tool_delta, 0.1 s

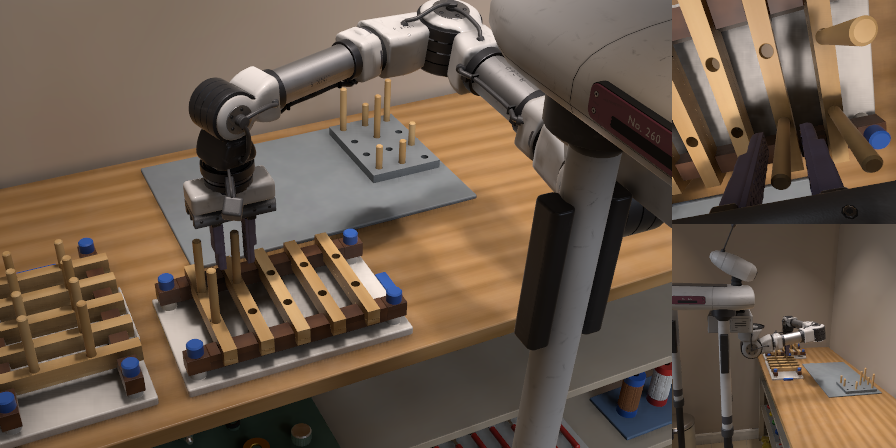R -138 750 1013, 0 100 0, -92 1 -38, 29. Base. Camera 855, 0 57 82, 100 0 0

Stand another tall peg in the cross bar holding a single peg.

R500500473 B500500500
